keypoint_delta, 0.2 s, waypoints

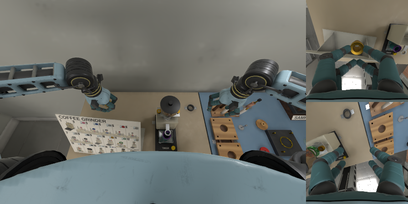R 297 464 215, 0 100 0, 94 0 -34, 59, tips 19 -38 131, 19 37 131, -19 38 131, -19 -38 131. L -210 467 224, -1 100 1, 100 1 4, 24, tips 18 20 130, 19 -20 131, -19 -7 127, -19 6 126. Base. Head 0 62. Camera 1523, 0 88 47, 100 0 0

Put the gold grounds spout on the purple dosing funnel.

R500500501504499497496499502t500500500i500500500m500500500r500500500 L569490471487500490517500506t500488496i500519493m500504498r500496498 B500501500 E500500
